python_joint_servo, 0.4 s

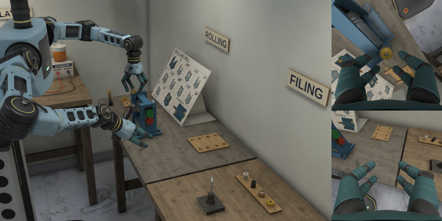R joints 24 82 -56 130 28 -28 135, 461 -217 977, 66 38 -64, 50 -87 0, 47, tips 19 -31 131, 19 32 131, -19 31 131, -19 -31 131. L joints 68 56 -76 105 -103 89 -160, 462 241 984, 0 0 -100, -88 47 0, 45, tips 19 31 130, 19 -30 131, -19 -23 129, -19 22 129. Torso joints 790. Base. Camera 386 -1447 1681, 12 89 -44, 99 -13 0
right.servo_j([0.427, 1.425, -0.986, 2.269, 0.484, -0.484, 2.354])
right.gripper.move(0.047)
right.move_thumb(0.019, -0.031, 0.131)
right.move_index(0.019, 0.032, 0.131)
right.move_middle(-0.019, 0.031, 0.131)
right.move_ring(-0.019, -0.031, 0.131)
left.servo_j([1.178, 0.977, -1.320, 1.837, -1.801, 1.551, -2.795])
left.gripper.move(0.045)
left.move_thumb(0.019, 0.031, 0.130)
left.move_index(0.019, -0.030, 0.131)
left.move_middle(-0.019, -0.023, 0.129)
left.move_ring(-0.019, 0.022, 0.129)
torso.move(0.790)
base.move(0.000, 0.000, 0.000)

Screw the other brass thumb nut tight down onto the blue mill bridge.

right.move_thumb(0.019, -0.032, 0.131)
left.move_thumb(0.018, 0.031, 0.131)
left.move_index(0.019, -0.031, 0.131)
left.move_middle(-0.019, -0.031, 0.131)
left.move_ring(-0.019, 0.030, 0.130)
